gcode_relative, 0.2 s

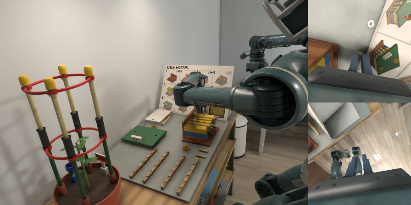R 329 -228 194, 0 1 -100, 3 -100 -1, 18. L 506 -4 46, -8 -4 -100, 38 -92 0, 10. Base. Camera -202 807 566, 75 -54 -37, -61 -78 -11

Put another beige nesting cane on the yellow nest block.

T2 G91 G1 X-0.3 Y1.2 Z40.7 A0.0 B0.0 C0.0 S0.5
